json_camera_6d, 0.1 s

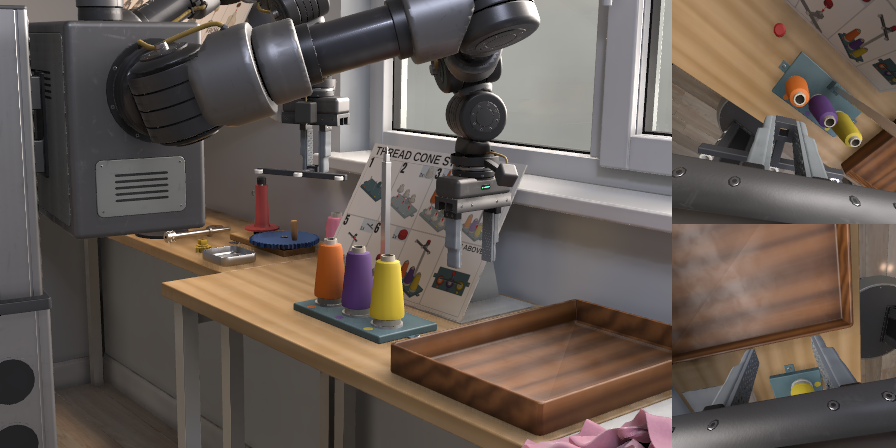R 201 48 1406, 0 98 19, -80 11 -59, 60. L -36 -103 1676, -1 98 19, 88 10 -46, 21. Base. Camera 482, 1 -98 -19
{"right": {"position": [0.201, 0.048, 1.406], "rotation": [0.601, 0.154, -0.784, -0.799, 0.114, -0.590], "gripper": 0.060}, "left": {"position": [-0.036, -0.103, 1.676], "rotation": [0.475, -0.166, 0.864, 0.880, 0.098, -0.465], "gripper": 0.021}, "base": [0.000, 0.000, 0.000]}

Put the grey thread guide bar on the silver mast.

{"right": {"position": [0.200, 0.048, 1.406], "rotation": [0.601, 0.155, -0.784, -0.799, 0.115, -0.590], "gripper": 0.060}, "left": {"position": [-0.012, -0.123, 1.650], "rotation": [0.614, -0.148, 0.775, 0.789, 0.125, -0.601], "gripper": 0.000}, "base": [0.000, 0.000, 0.000]}
